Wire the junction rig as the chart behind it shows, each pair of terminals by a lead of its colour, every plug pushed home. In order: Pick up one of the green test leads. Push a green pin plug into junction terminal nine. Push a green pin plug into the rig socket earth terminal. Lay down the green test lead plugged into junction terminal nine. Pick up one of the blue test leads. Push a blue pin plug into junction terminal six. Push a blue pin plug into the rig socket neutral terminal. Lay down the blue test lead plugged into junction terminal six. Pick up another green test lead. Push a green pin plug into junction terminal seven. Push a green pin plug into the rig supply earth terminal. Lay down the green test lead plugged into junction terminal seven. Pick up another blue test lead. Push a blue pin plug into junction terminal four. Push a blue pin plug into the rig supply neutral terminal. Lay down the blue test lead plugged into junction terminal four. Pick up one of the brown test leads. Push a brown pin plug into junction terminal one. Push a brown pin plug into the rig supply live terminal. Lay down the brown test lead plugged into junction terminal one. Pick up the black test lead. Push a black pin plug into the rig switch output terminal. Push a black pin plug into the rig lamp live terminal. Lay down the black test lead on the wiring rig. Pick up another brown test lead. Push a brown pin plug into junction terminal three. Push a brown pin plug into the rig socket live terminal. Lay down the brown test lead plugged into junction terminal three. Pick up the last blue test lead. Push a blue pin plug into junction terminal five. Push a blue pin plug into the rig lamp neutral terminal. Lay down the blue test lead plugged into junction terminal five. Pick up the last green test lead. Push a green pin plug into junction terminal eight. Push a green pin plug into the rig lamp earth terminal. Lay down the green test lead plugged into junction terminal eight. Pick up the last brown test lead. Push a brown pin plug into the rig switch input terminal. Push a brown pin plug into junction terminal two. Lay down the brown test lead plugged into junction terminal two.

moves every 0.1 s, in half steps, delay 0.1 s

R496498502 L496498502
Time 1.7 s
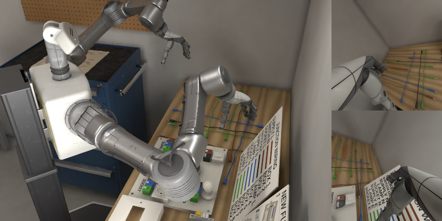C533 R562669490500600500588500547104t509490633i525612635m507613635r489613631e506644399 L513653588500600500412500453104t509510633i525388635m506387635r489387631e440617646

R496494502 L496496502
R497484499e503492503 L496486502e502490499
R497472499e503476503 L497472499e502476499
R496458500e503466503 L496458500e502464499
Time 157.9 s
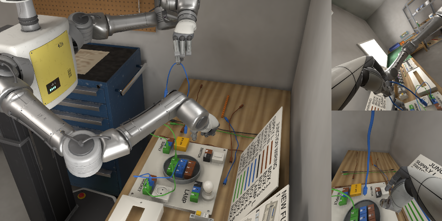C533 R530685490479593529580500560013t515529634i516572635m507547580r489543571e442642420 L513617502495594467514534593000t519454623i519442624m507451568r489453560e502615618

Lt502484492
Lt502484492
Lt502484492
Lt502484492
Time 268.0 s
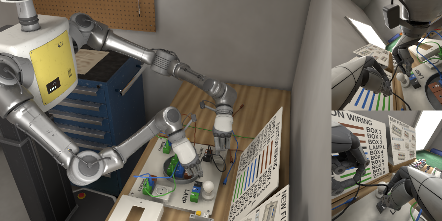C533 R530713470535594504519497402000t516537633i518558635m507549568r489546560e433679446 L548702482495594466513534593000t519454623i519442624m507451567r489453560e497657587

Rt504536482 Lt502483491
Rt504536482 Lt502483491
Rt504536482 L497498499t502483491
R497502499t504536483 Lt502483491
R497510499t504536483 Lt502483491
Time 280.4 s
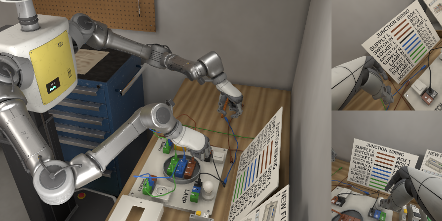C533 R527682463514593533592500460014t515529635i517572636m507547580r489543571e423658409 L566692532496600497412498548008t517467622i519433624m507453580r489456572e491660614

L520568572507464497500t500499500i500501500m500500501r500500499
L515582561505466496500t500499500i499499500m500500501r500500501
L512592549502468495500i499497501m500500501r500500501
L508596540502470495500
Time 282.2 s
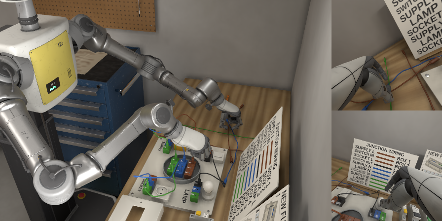C533 R527682463514593533592500460014t515529635i517572636m507547580r489543571e423657409 L572725551500600501401500511007t517466622i518433624m507453580r489456571e480675614

L495516493
L493534490
L493550488498500501500
L495550489497500499500
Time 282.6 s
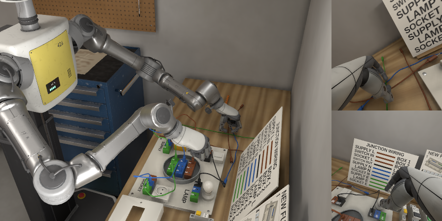C533 R527682463514593533592500460014t515529635i517572636m507547580r489543571e423657409 L571731549499600500401499511007t517466622i518433624m507453580r489456571e479678611

L495542493
L496526500e501504491
L496510502
hold
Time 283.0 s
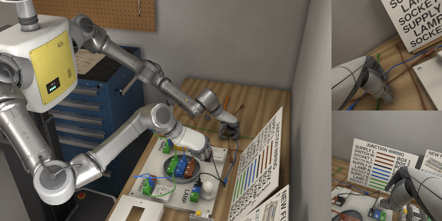C533 R527682463514593533592500460014t515529635i517572636m507547580r489543571e423658409 L571737549500600500401500511006t517466622i518433623m507453580r489456571e478679610

hold
L498500501t500499500i500501500
L498502501t501496500i501504500
hold
Lt501496501i500504501
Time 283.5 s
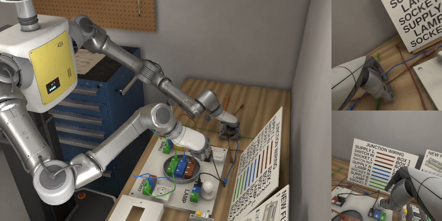C533 R527682463514593533592500460014t515529635i517572636m507547580r489543571e423658409 L571738549500600499401500511002t518463622i519436623m507453580r489456571e478679610

Lt501496500i500504501
Lt501495500i500504501
Lt501495500i500504500
Lt501495500i500504500
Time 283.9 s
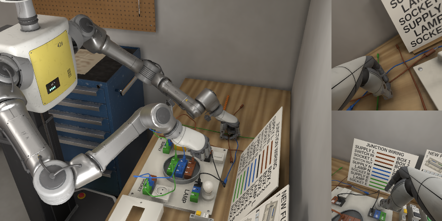C533 R527682463514593533592500460014t515529635i517572636m507547580r489543571e423658409 L571737549500600499401500511000t518457622i519440623m507453580r489456571e478679610

Lt501495500i501504500
Lt501495500
Lt501495500i500504500
Lt500496498i500504498
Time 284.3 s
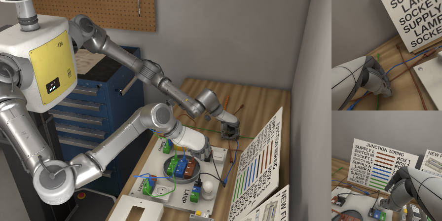C533 R527682463514593533592500460014t515529635i517572636m507547580r489543571e423658409 L571737549500600499401500511000t519455623i520441624m507453580r489456571e478679610

Lt501490495i501510495m500500497r500500497
Lt502484492i503515492
Lt502483492i503516492m500500496r500500497
Lt502483492m500500497r500500497
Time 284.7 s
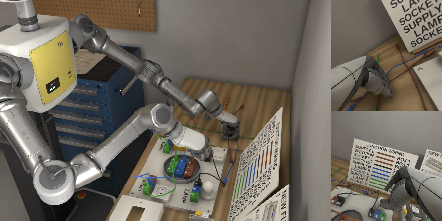C533 R527682463514593533592500460014t515529635i517572636m507547580r489543571e423658409 L571737549500600499401500511000t519455623i519442624m507453577r489456568e478679610

L496502500t502483492m500500497r500500497
Lt502483492m500500497r500500497
Lt502483492m500500497r500499497
Lt502484492m500500497r500499497
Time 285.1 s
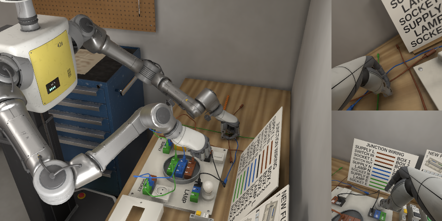C533 R527682463514593533592500460014t515529635i517572636m507547580r489543571e423658410 L571737549500600499401500511000t519454623i520442624m507453573r489456564e478679610

L496502500t502484492i503516491m500500497r500499497
L497494499t502484492m500500497
L498484501t502483492m500499497r500499498
L498468501t502483491
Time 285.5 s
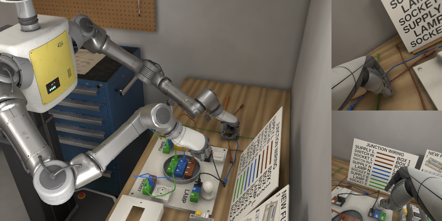C533 R527683463514593533592500460014t515529635i517572636m507547580r489543571e423658409 L571736548500600499401500511000t519454623i519442624m507453569r489455561e478679610

L496452502500502500500t502483491m500499498r500499499
L494432496499510498500t502483491
L491416495498518496500t502483492
R499498503500494500500 L489400494497524493500t502483492
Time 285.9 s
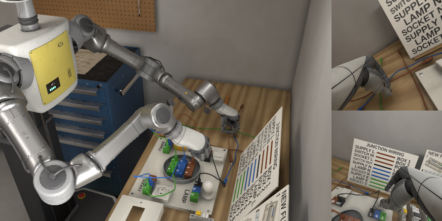C533 R527682463514593533592500460014t515529635i517572636m507547580r489543571e423658409 L571724548502600499402502517000t519454623i519442624m507452567r489454560e480675615

R499498507500486500500 L488388492496530491500t502483492e518454547
R501496513502478499500 L487380490493532490500t502483491e520446548
R502494514503470501500 L488378492493534490500t502483491
R502492514501468502500 L488380492493534490500t502483491
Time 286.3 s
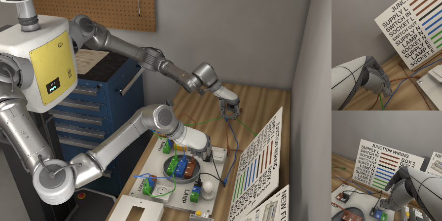C533 R528682465509593535597501474014t515529635i517572636m507547580r489543571e424655408 L569700546509599494408510538000t519454623i519442624m507452567r489454560e483665625

R501492513501466502500 L488380492493536490500t502483492
R501494513501468502500 L487380490493534490500t502483492
R503494512501468502500 L487378490493534490500t502483492
R501498513500466500500 L487378490494532492500t502483491
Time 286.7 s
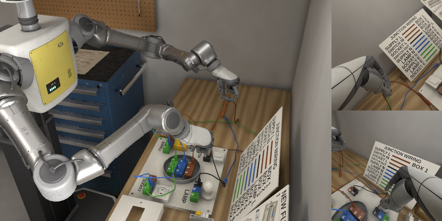C533 R528681468498593536600503497014t515529635i517572636m507547580r489543571e426650408 L567676544514598488421519559000t519454624i519442624m507452567r489454560e486653633

R501500513500466500500 L488380492492532492500t502483491
R501502513500468500500 L487380490493530494500t502483491
R502502514500468500500 L486378488493530494500t502483492
R502504514500466500500 L481380482494530496500t502483492
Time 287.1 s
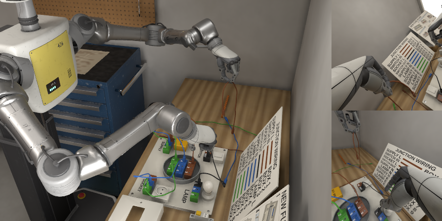C533 R529682471490593535598503521014t515529635i517572636m507547580r489543571e430646409 L565652542516597480437525573000t519454623i519442624m507452567r489454560e490639636

R501506513500466500500 L475384476496530495500t502483492
R500506511501468497500 L464392466496530495500t502483491
R499506513501468497500e524488520 L453402455494532496500t502483491
R499504513501468497500 L443416442495534498500t502483492
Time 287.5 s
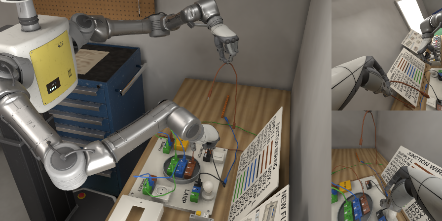C533 R529684474482593532590502544014t515529635i517572636m507547580r489543571e434644412 L558630535514595474455530584000t519454623i519442624m507452567r489454560e494628634

R500504511501470497500 L435428434496534500500t502483492
R499504509501478497500 L427446425498532501500t502483492
R500500504501486497500 L422460420498530501500t502483491
R496498502 L418474415498530501500t502483492
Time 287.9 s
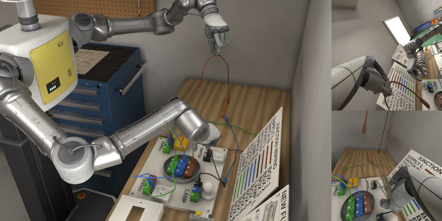C533 R530685476479593529581500559014t515529635i517572636m507547580r489543571e438643415 L544618520508595470476531592000t519454624i519442624m507452567r489454560e499624625

L418484415498528501500t502483492
L417490413498528501500t502483492
L418490415498528501500t502483491
L422492420499528503500t502483491
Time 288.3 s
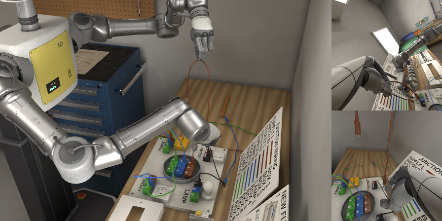C533 R530685476479593529581500559014t515529635i517572636m507547580r489543571e438643415 L527616503502595468495532595000t519454624i519442624m507452567r489454560e503624612

L430492428496526502500t502483491
L443494442496522500500t502483492
L453496455496518500500t502483492
L468494470498514501500t502483492
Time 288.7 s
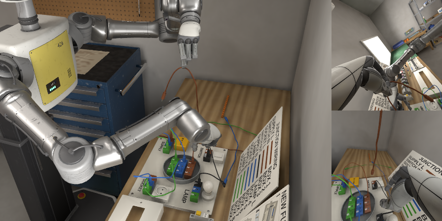C533 R530685476479593529581500559014t515529635i517572636m507547580r489543571e438643415 L515615490496594467510534594000t519454624i519442624m507452567r489454560e506624601

L480496483498508501500t502483491
Lt502483491
Lt502483491
Lt502483492
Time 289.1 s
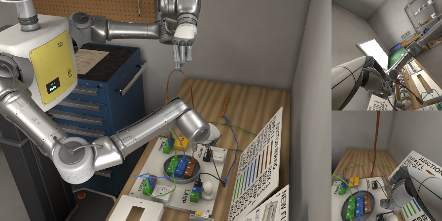C533 R530685476479593529581500559014t515529635i517572636m507547580r489543571e438643415 L512615487495594466513534593000t519454623i519442624m507452567r489454560e506624599

Lt502483492
Lt502483492
Lt502483491
R497498499 Lt502483491
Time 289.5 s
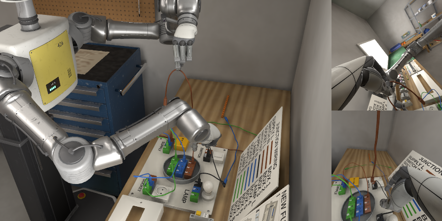C533 R530685476479593529581500559014t515529635i517572636m507547580r489543571e438643415 L512615487494594466513534593000t519454624i519442624m507452567r489454560e506624599

Lt502483491
L496498502t502483492
Lt502483492
Lt502483492
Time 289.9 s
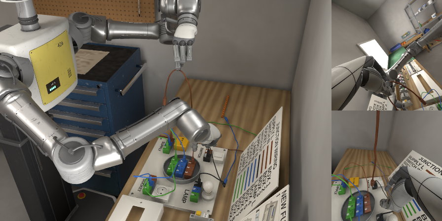C533 R530685476479593529581500559014t515529635i517572636m507547580r489543571e438643415 L512615487494594466513534593000t519454624i519442624m507452567r489454560e506624599

Lt502483491
Lt502483491
Lt502483491
Lt502483492
